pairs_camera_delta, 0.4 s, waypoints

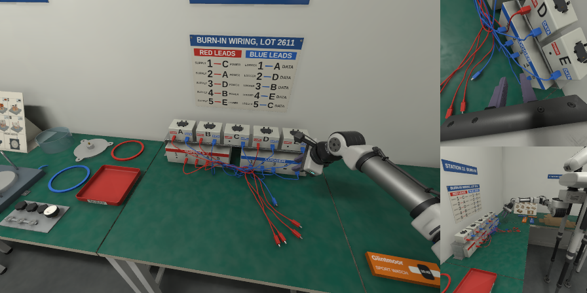R 278 66 710, -20 32 93, 39 -84 38, 26. Base. Head 7 39. Camera 657, 0 -78 -63

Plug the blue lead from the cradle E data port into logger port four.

position x=-18 y=+22 z=+0 rotation rx=-7.6 ry=-26.0 rz=-22.2 | base forward=+0 left=+0 turn_left=+0.0
